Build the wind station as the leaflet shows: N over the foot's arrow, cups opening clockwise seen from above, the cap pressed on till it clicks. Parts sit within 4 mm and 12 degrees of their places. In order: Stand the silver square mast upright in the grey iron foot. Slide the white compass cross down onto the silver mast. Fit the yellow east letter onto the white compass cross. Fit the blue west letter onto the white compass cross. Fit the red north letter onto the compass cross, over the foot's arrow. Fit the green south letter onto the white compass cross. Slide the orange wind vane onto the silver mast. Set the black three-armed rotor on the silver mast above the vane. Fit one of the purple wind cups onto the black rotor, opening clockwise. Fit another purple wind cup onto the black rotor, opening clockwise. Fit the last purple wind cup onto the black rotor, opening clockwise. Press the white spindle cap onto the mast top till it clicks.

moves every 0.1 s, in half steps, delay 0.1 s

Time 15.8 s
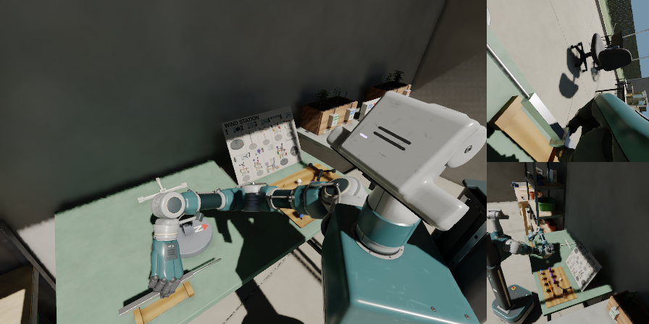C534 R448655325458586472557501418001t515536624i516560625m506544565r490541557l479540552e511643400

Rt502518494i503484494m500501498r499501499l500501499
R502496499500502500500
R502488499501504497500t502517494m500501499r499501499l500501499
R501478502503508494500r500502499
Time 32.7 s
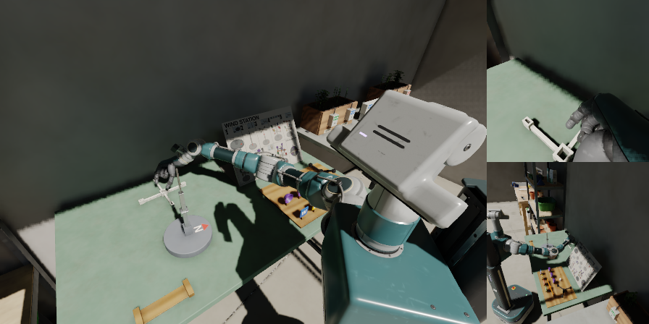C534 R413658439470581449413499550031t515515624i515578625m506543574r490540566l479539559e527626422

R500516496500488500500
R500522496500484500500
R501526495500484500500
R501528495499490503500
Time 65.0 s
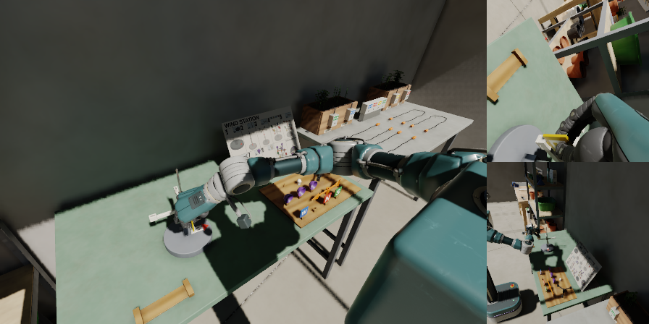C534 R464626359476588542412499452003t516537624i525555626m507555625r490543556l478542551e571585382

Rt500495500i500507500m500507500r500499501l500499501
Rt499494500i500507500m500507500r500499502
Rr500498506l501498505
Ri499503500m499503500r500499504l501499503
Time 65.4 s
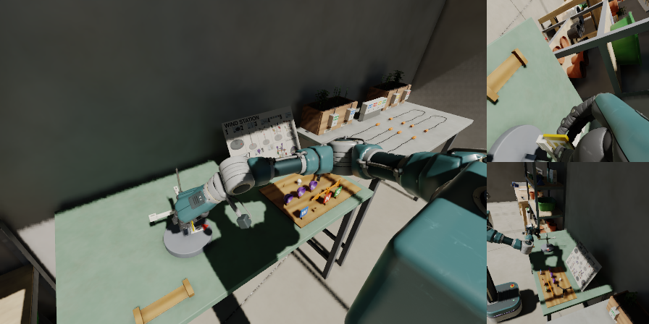C534 R464626359476588542412499452015t516532624i525562625m507562625r490542557l478541552e571585382

R501496497l501499506
R501484495r500498503
R504468491r500498503l501499504
R514456492500504500500r500499503l500500502e506478510
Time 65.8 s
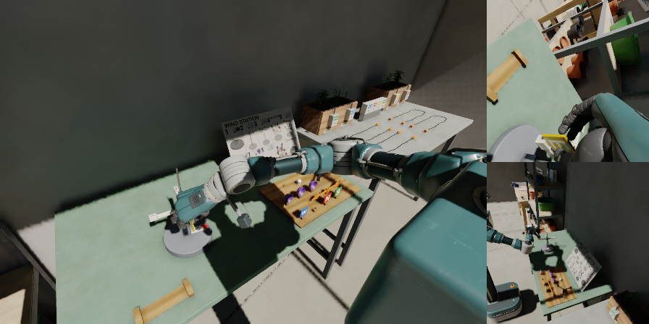C534 R464624358476588542412499452018t515531624i524563625m506563625r490541561l478540557e571585382

R527454496500508500500r500500502l500500501e517476513
R554470513500518500500e540488514
R578492526500528500500t500499500i500501500m500501500r500501501e564504511
R591510537500534500500r500501501e578512507
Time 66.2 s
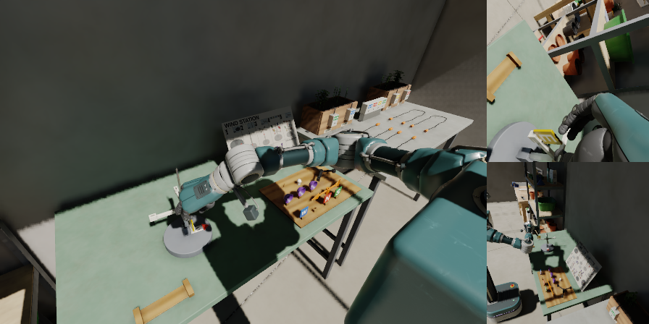C534 R470616359478588543409498458018t515530624i524563625m506564625r490539565l478539559e575581385

R593518541502538499500r500501501
R588522539502542499500
R582520538502542499500
R579522537502540499500
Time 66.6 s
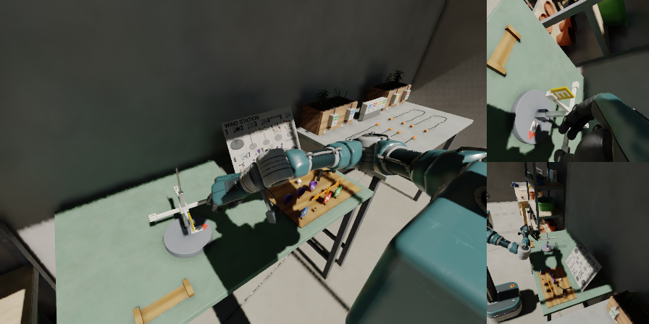C534 R490619368490588547401498484020t515530624i524564625m506564625r490540566l478539559e592584385

R577524536501540497500
R576524535501542497500
R574524536502542499500e551504491
R574524536502540499500
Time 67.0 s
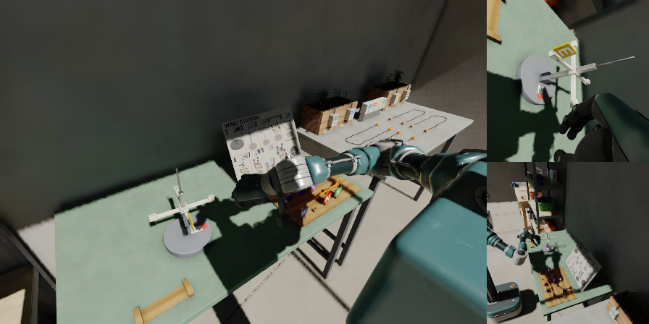C534 R507624376505588548401499513020t515530624i524564625m506564625r490540566l478539559e604587383

R574524536502540499500
R574526536500540500500
R573528538500540500500
R576530539501540497500
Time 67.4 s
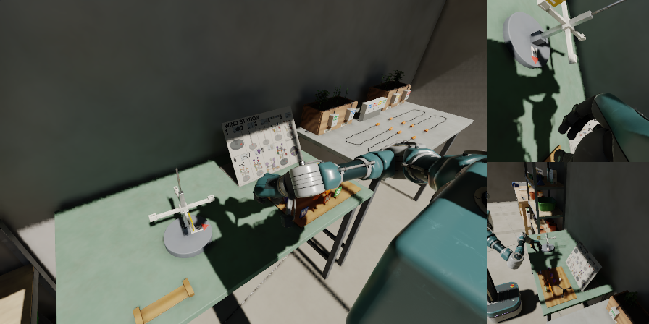C534 R523630384519588544409499542020t515530624i524564625m506564625r490540566l478539559e615588381

R578534538501540497500e545492485
R576534539502538499500e545488485
R573534538502536499500
R568534532502530499500
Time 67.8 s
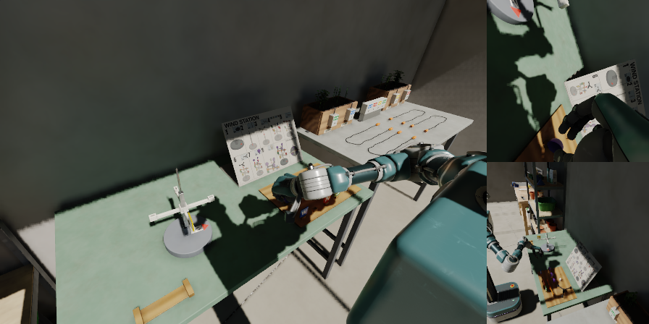C534 R540637393531588537425499566020t515530624i524564625m506564625r490540566l478539559e624587377

R558534528500526500500
R547532526500520500500
R536532518500516500500
R522530510
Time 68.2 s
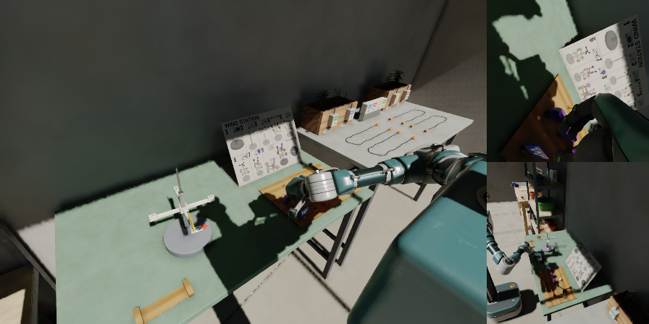C534 R553644400538588530439499579020t515530624i524564625m506564625r490540566l478539559e631586374

R512528505
R504518500
hold
hold
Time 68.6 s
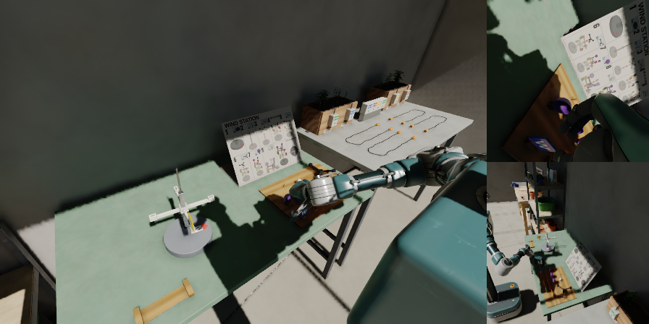C534 R557650402539588528442499582020t515530624i524564625m506564625r490540566l478539559e633587373

hold
hold
R499498498
R497496499
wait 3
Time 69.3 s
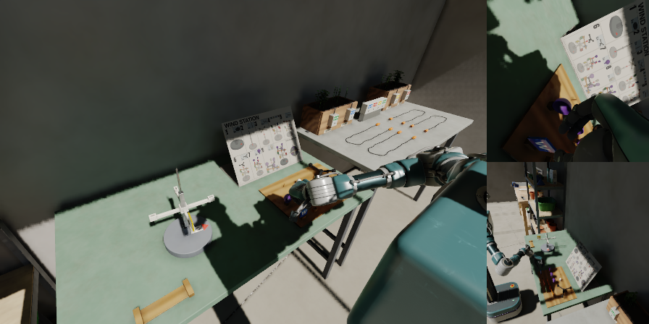C534 R556650402539588528442499582020t515530624i524564625m506564625r490540566l478539559e632587373

R503514498
R507530500502502499500
R508538502
R506536503
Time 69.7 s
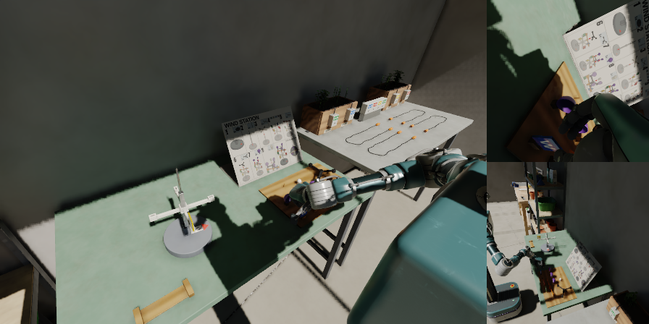C534 R557654402539587528443499582020t515530624i524564625m506564625r490540566l478539559e632588372

R507530500
R505522501e501498502
hold
hold
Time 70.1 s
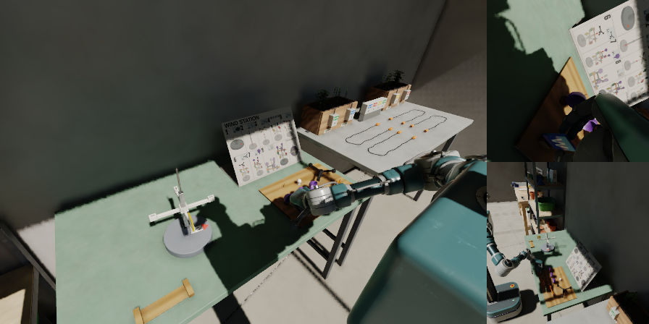C534 R559660403540587528443499582020t515530624i524564625m506564625r490540566l478539559e632589372

hold
Rt500505500i500495500m500495500
hold
Ri500495500
Rt500504500i500494500m500495500
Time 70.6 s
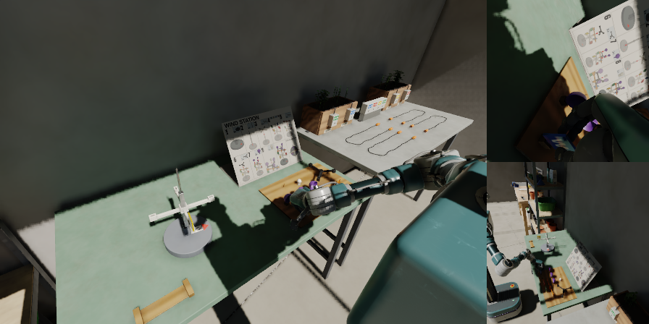C534 R559660403539587528443499582012t515533624i524560626m506560625r490540566l478539559e632589372

Rt500504500i500495500m500495500
Rt500504500i500494500m500495500
Rt500504500i500494500m500495500
Rt500504500m500495500
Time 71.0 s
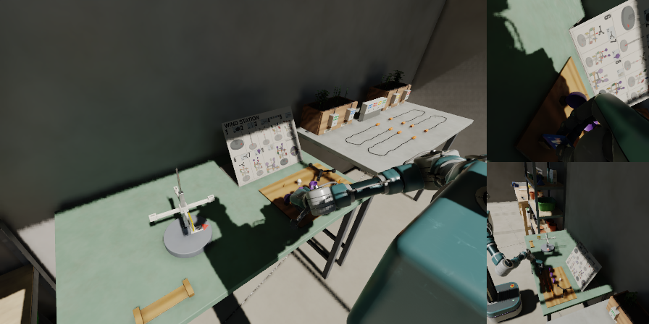C534 R559660403540587528443499582002t515537625i524554626m506555625r490540566l478539559e632589372

Rt500504499i499498499m500499499
Rt501510496i498496497m500498497r500500498l501500498
Rt502515494i498494497m499496497r500500497
Rm499494497l501500497
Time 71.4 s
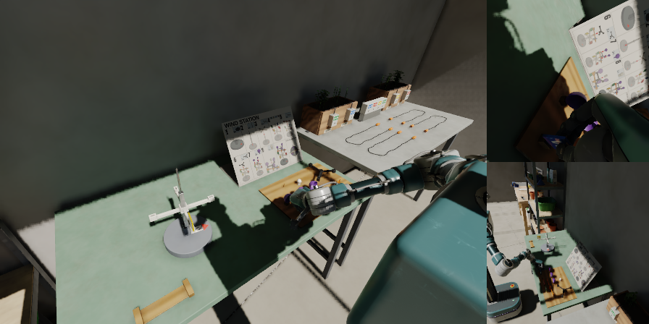C534 R559660403540587528443499582000t515539624i523554626m506554625r490540565l479539558e632589372

R500496496i498492497r500500497
R500488496t501512496r500500497l501500498
R499476498l500500498
R499464498r500500497l500500498
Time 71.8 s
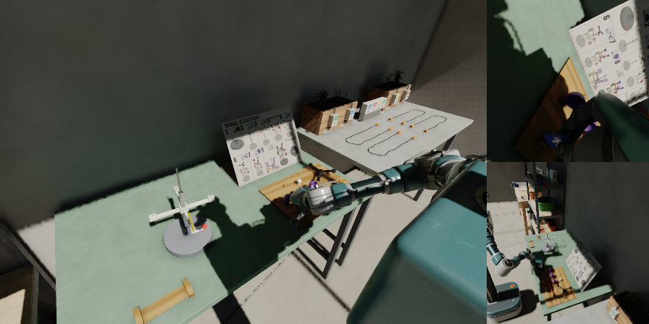C534 R558658403539587528443499582000t515539624i523554626m506554625r490540561l479539555e633588372

R499460498
R499462498i499492497r500501497l500501498
R499472498
R501486497
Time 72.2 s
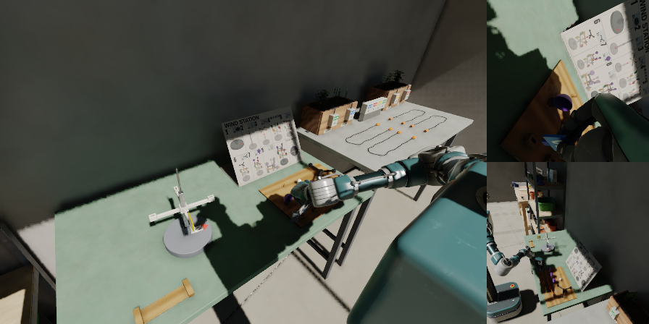C534 R558650403539587529443499582000t515539624i524553626m506554625r490541558l478540553e634586373

Rr500501498l500501498
hold
hold
R492484498500496500500r499502499
R480470498500492500500
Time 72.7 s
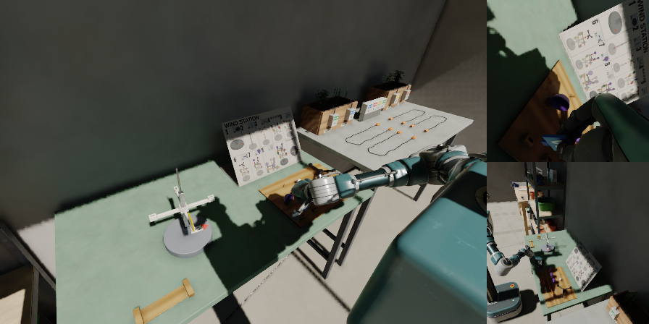C534 R558650403540587529443499582000t515539624i524553625m506554625r490542556l478541551e634585373

R461462497500488500500
R441464495500484500500
R424462496500478500500
R412460496500472500500
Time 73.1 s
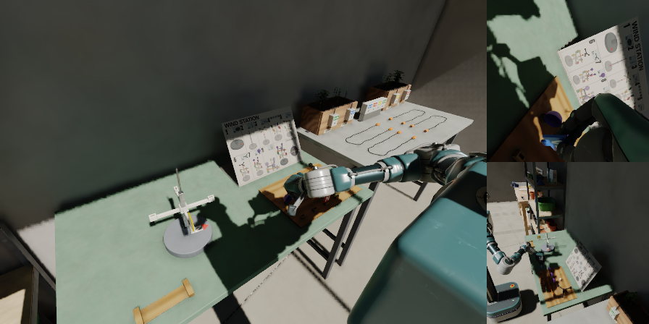C534 R549642403536587532435499576000t515539624i524553625m506554625r490543556l478541551e630585375

R404460494500468500500e445500525
R399462494501464502500e442496524
R397464495503462501500e443496522
R397466495501460502500e444496519
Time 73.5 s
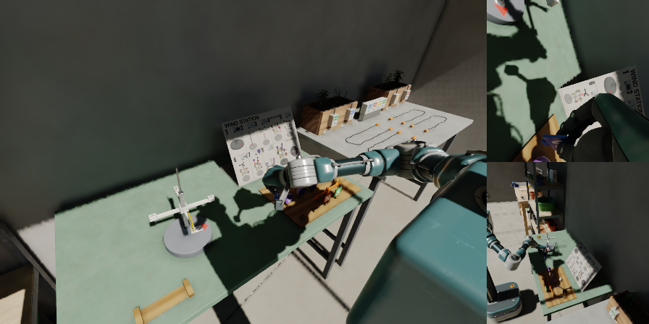C534 R525633403526587542416499555000t515539624i524553625m506554625r490543556l478541551e615586381

R399468494501460502500e446492518
R402468495501460502500
R402470495501460502500
R402472495501460502500
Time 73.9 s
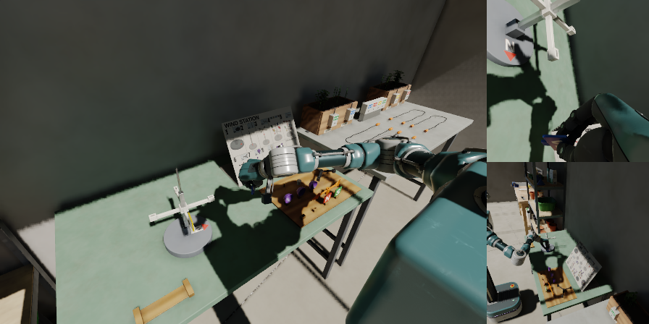C534 R507628402514587547405498532000t515539624i524553625m506554625r490543556l478541551e606585384

R402474495501460502500
R400474496501458502500
R400474496499458503500
R399474497499460503500
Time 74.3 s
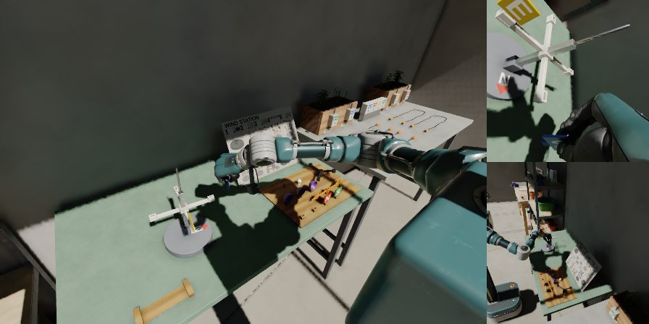C534 R482622402497587550400498499000t515539624i524553625m506554625r490543556l478541551e589581386

R399476497501462502500e422472501
R399478497501464502500
R405482495501468502500
R412486496498472501500
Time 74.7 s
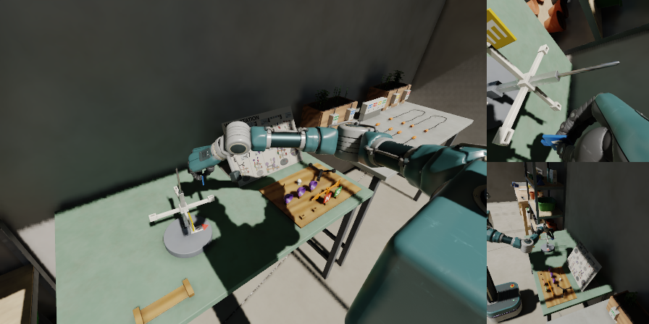C534 R460617402484586548404497473000t515539624i524553625m506554625r490543556l478541551e573576386

R424490496498476501500
R433492497501480502500
R444502496501484502500
R453506495501488502500
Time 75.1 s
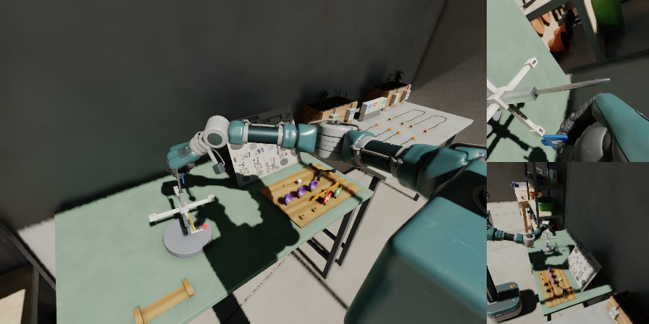C534 R447616401477587545408496460000t515539624i524553625m506554625r490543556l478541551e562574382

R472514496501492502500
R486518496
R496512498500498500500
R501504497
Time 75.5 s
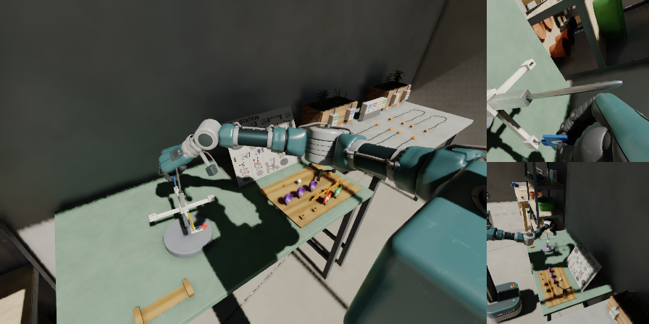C534 R441619401474586543411496456000t515539624i524553625m506554625r490543556l478541551e554576379

hold
hold
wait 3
R501500495
hold
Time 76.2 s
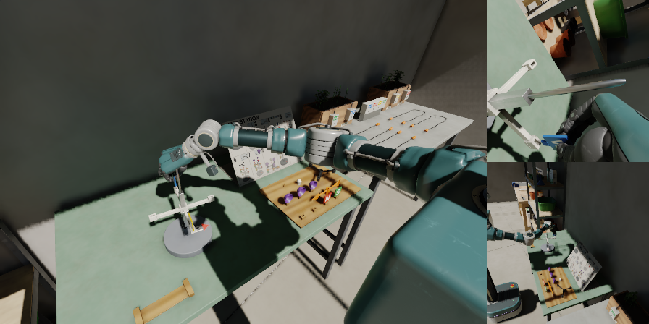C534 R441619401474586543411496455000t515539624i524553625m506554625r490543556l478541551e555576379

hold
hold
R501506497503500501500
R502512496504502502500
R502514496
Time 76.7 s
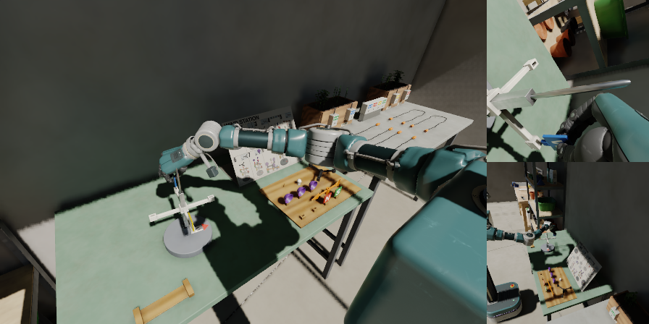C534 R441620401474586544411496455000t515539624i524553625m506554625r490543556l478541551e555576379

R501510497
R500510496
R500510496
R500510496
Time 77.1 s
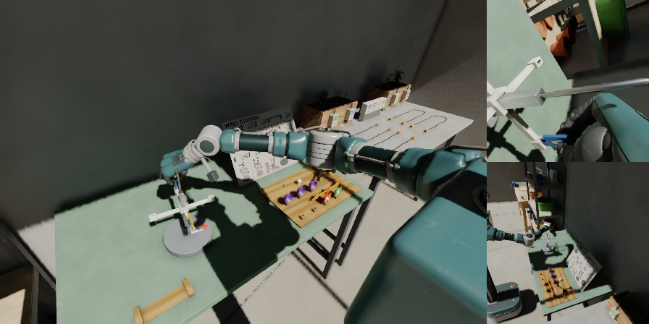C534 R441623401474585545410496456000t515539624i524553625m506554625r490543556l478541551e555578378

R501510497
R501508497t502513495i498491496m500495498
R501506497
hold
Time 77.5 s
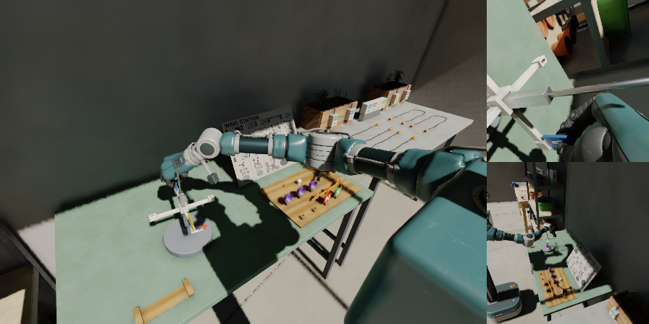C534 R442625401474586545410496456000t515539624i524552625m506554625r490543556l478541551e555579378

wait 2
Rt501507498i499496499m500497499
Rt500500501i499500500m500499500
Rt500499500i500501500m500501500
Rt500499500i500502500m500502500
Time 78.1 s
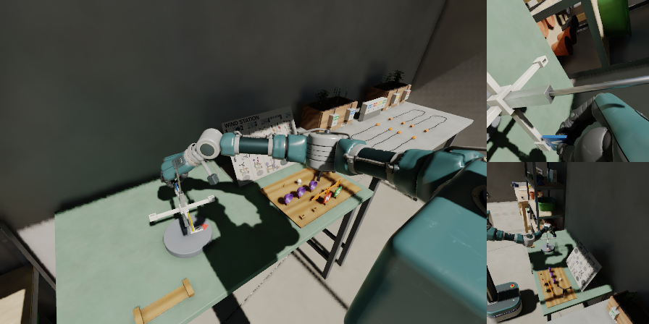C534 R442625401474585545410496456001t515538624i524553626m506555625r490543556l478541551e555579378

Rt500498499m500503499
Rt500497500i500503500m500503500
Rt500493500i500508500m500507500r500498504l500500502
Rt500495500r500499504l500499503
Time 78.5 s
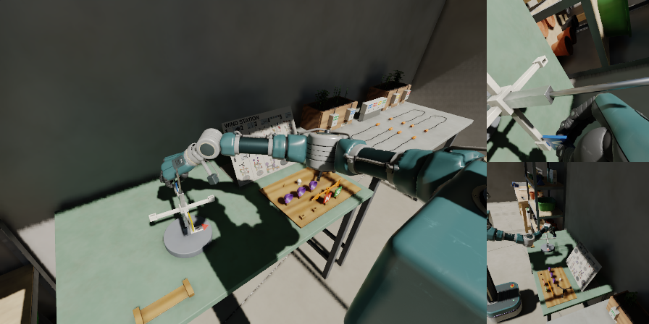C534 R442625401474585545410496456006t515536624i524555625m506557625r490543556l478541551e555579378

Rr500498507l501498506
Rr500500504
Rr500500504l500500503
Rr500500502l500500502
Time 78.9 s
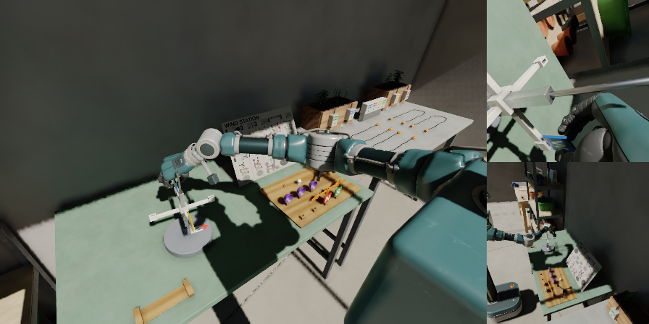C534 R442625401474585545410496456017t515531624i524563626m506563625r490541562l478539556e555579378

R500490496r500500502
R500476496t500499500
R506460499r500500501l501500501e502478511
R516450500497504499500r500499501l501500501e512472516
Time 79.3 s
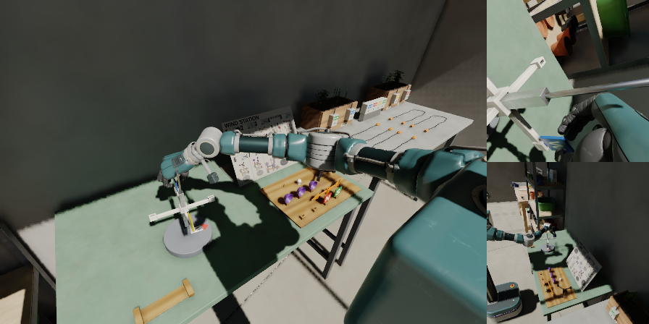C534 R441623401474585545410496456017t515531624i524563626m506563625r490541564l478539558e555578378

R537458504495508499500e531478521
R568476509491514496500r500499501
R592494516490520494500t500499500i499502500m500501500
R605504517487524494500
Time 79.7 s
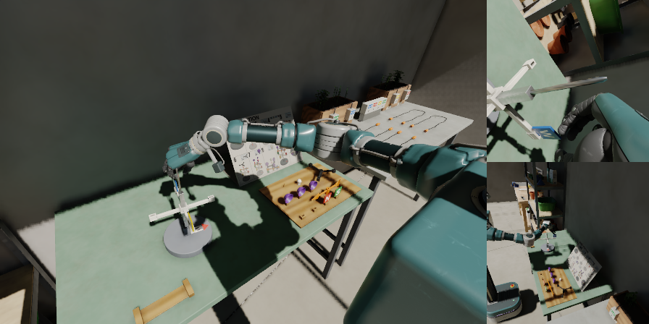C534 R449615402477587543408495461018t515530624i524563626m506563625r490540566l479539559e563574383

R607508516485526495500i500501500
R607510516483528494500
R607512516481528495500
R607516516481530495500e591498505
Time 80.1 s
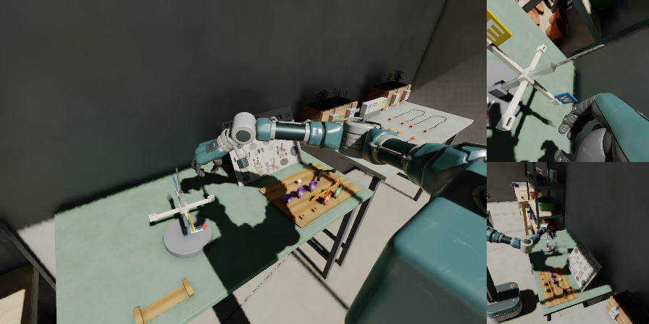C534 R475617407489593535402496482020t514529624i524564626m506564625r490540566l479539559e588575388

R607516516480532498500
R608514518480532498500
R608518518478532499500
R606518519479532500500
